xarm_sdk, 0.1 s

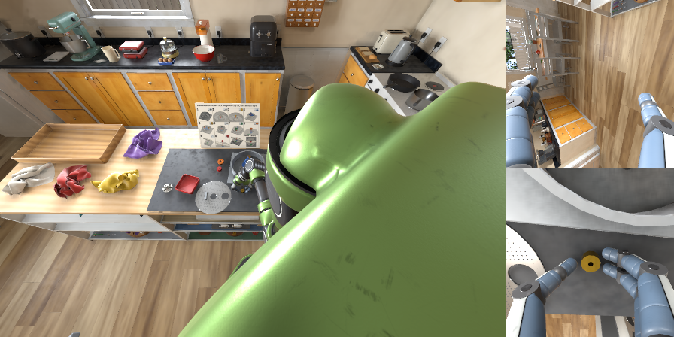R 391 -389 29, 0 0 -100, -72 -69 0, 33, tips 0 -25 146, 12 25 147, -12 24 147. L 408 408 266, 71 41 -57, -49 -28 -82, 126, tips 0 75 145, 12 -74 147, -12 -74 147. Base. Head -54 56. Camera 74 -58 922, 33 -45 -83, -81 -59 0
right.set_servo_cartesian([391.5, -388.7, 28.5, -179.8, -0.1, -46.4])
right.set_gripper_position(220)
right.move_thumb(0.0, -25.2, 145.6)
right.move_index(11.5, 24.7, 146.8)
right.move_middle(-11.5, 24.4, 146.8)
left.set_servo_cartesian([407.8, 408.1, 266.4, -124.7, 0.1, -60.0])
left.set_gripper_position(850)
left.move_thumb(0.0, 75.2, 145.4)
left.move_index(11.5, -74.1, 146.5)
left.move_middle(-11.5, -74.1, 146.5)
base.move(0.0, 0.0, 0.0)
head.move(-53.8, 55.8)

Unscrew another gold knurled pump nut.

right.set_servo_cartesian([391.8, -388.1, 32.4, -179.8, -0.1, -46.4])
right.move_thumb(0.0, -24.4, 145.1)
right.move_index(11.5, 24.5, 147.0)
right.move_middle(-11.5, 24.5, 146.8)
left.set_servo_cartesian([407.9, 407.9, 266.5, -124.7, 0.1, -60.0])
